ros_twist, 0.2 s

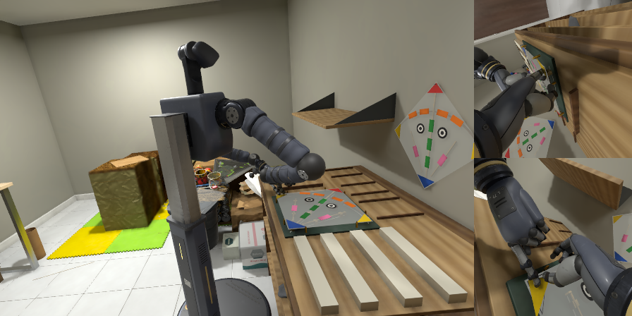R 375 -225 905, 41 5 -91, 91 -15 40, 20, tips 15 20 125, 15 68 126, 7 44 74, -10 40 66, -22 40 59. L 431 -178 905, 54 -71 -45, 84 49 23, 0, tips 33 -78 95, 26 -145 95, 5 -41 64, -10 -37 61, -22 -37 55. Base. Camera -640 -823 1427, 71 65 -27, 65 -76 -11

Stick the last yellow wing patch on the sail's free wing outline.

right_twist: {linear: {x: 0.005, y: 0.003, z: -0.023}, angular: {x: 0.00, y: 0.00, z: 0.00}}
right_gripper: {position: 0.014}
right_thumb: {thumb_x: 0.000, thumb_y: 0.005, thumb_z: 0.002}
right_index: {index_x: 0.000, index_y: 0.000, index_z: 0.000}
right_middle: {middle_x: 0.000, middle_y: 0.000, middle_z: 0.000}
right_ring: {ring_x: 0.000, ring_y: 0.000, ring_z: 0.000}
right_little: {little_x: 0.000, little_y: 0.000, little_z: 0.000}
left_twist: {linear: {x: 0.000, y: 0.000, z: 0.000}, angular: {x: 0.00, y: 0.00, z: 0.00}}
left_gripper: {position: 0.000}
left_thumb: {thumb_x: 0.000, thumb_y: 0.000, thumb_z: 0.000}
left_index: {index_x: 0.000, index_y: 0.000, index_z: 0.000}
left_middle: {middle_x: 0.000, middle_y: 0.000, middle_z: 0.000}
left_ring: {ring_x: 0.000, ring_y: 0.000, ring_z: 0.000}
left_little: {little_x: 0.000, little_y: 0.000, little_z: 0.000}
cmd_vel: {linear: {x: 0.000, y: 0.000}, angular: {z: 0.00}}
